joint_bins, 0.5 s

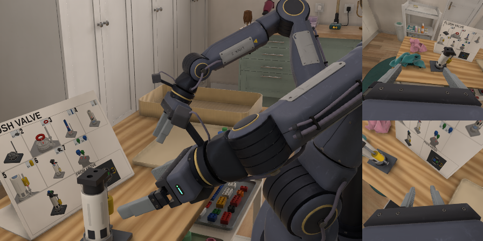R joints 35 30 53 110 129 -37 6, 503 -137 183, 40 31 -86, 60 -80 0, 40. L joints 41 -37 -13 138 49 42 90, 296 356 302, 85 -5 -52, -1 -100 8, 110. Torso joints 505. Base. Camera -20 947 670, 36 -87 -35, -92 -38 -1

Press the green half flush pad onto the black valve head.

159 101 100 144 120 158 163 92 128 128 128 128 128 128 128 255 128 128 128 128
